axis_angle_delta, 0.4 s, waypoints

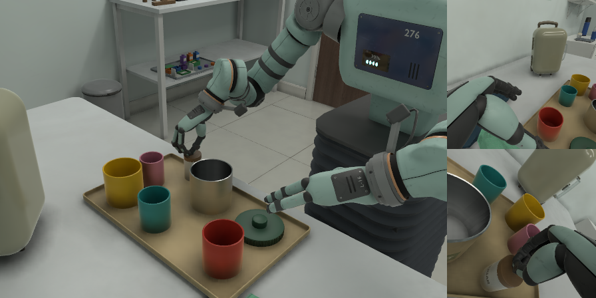R 455 -271 79, 1 0 -100, 94 -34 1, 0, tips 14 39 99, 17 45 101, 3 50 102. L 562 137 227, -24 -67 -70, -94 34 0, 81, tips 13 10 103, 18 -89 104, 3 -90 105. Base. Camera 974 423 573, -58 -65 -49, -75 66 3

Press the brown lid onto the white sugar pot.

right position: 0.0 0.0 -0.8; rotation: -0.06 0.99 0.09 0.6; gripper: 0.4; thumb: 0.0 -0.6 0.3; index: 0.1 0.4 0.3; middle: 0.0 0.3 0.3
left position: 0.1 -0.1 0.0; rotation: 0.85 0.51 -0.11 0.1
base: 0.0 0.0 0.0
